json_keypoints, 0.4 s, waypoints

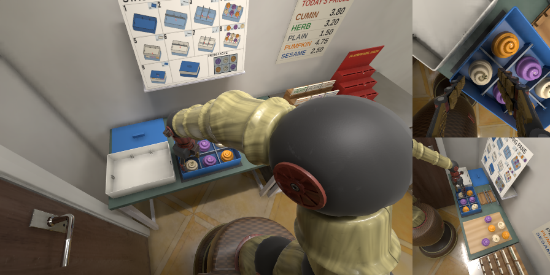R 404 250 81, 7 -3 -100, 86 -50 7, 69. Base. Camera 46 192 769, 57 -2 -82, -3 -100 0
{"arm": {"points": [396.6, 253.5, 201.2, 366.2, 272.0, 78.3, 442.8, 227.6, 84.7]}, "base": [0.0, 0.0, 0.000]}

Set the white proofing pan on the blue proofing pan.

{"arm": {"points": [396.4, 256.9, 212.8, 365.6, 275.2, 89.9, 442.2, 230.7, 96.2]}}
